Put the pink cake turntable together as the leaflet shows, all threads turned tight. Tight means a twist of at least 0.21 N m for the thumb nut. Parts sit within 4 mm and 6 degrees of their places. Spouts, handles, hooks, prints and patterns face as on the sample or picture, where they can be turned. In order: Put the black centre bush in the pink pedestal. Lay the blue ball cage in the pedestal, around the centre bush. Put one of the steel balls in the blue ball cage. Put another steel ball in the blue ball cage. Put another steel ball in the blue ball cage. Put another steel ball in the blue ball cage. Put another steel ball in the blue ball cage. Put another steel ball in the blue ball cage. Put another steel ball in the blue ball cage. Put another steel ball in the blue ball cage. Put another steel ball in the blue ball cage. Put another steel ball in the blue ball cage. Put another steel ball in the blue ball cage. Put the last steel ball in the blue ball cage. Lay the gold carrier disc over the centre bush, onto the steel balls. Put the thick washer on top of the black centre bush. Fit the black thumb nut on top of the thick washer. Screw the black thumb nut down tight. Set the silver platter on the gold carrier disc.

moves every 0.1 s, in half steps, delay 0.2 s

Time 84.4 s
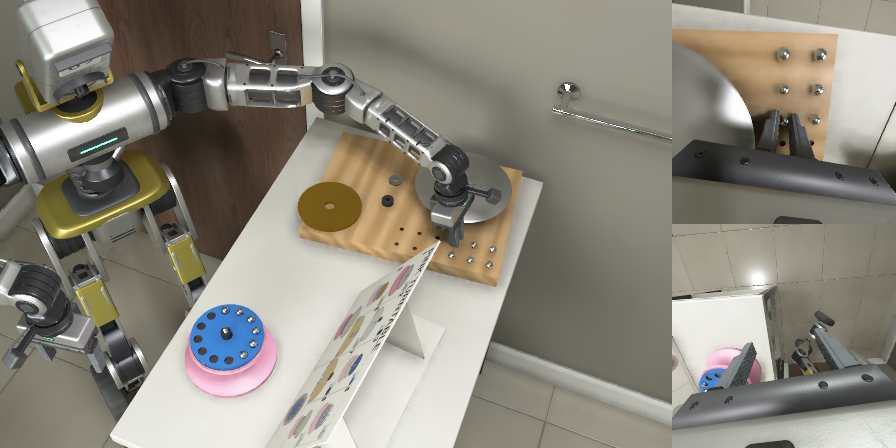C550 R390786411500600500403500524082e320718425 L566816501517598490450500413015e501752550

L429474469499498502500
L409480462500496503500
L402486458501496506500
L399488456501494506500
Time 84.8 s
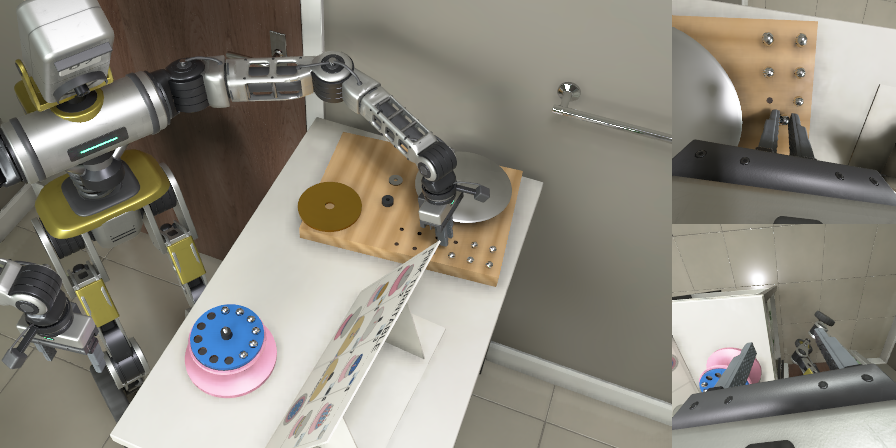C550 R390785411500600500403500524082e320718425 L557810497517598490451500413014e500747556

L396488456501490506500
L396488456501490506500e500488490
L396488456500490507500e501484478
L396490456501488508500
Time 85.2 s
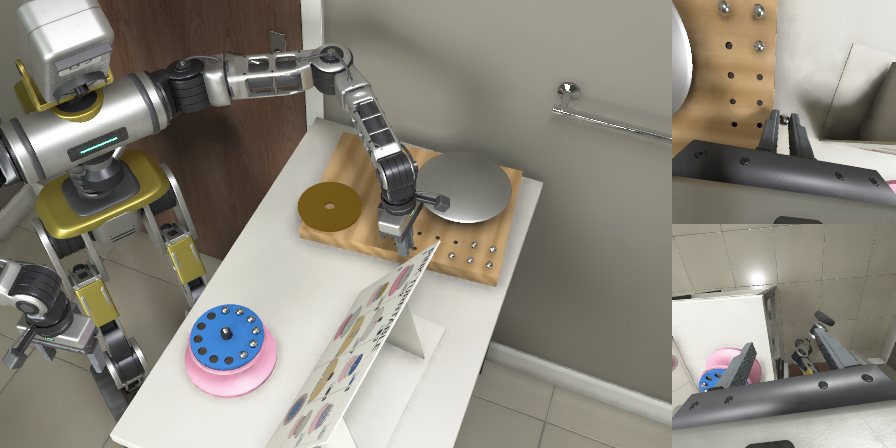C550 R390786411500600500403500524082e320718425 L535807487515599492455499410014e500746558

L398490457503488507500
L399488456503488507500
L399488456501488506500
L398488457501490506500e494484447
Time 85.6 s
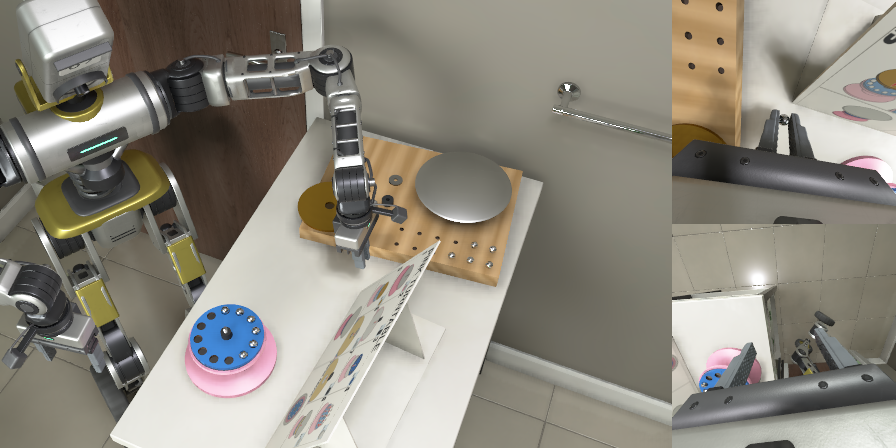C550 R390786411500600500403500524082e320718425 L513805478511599494463498407014e500743553

L398488457503490507500e490478441
L399488456503488507500
L398488457501488506500
L398488457501488506500
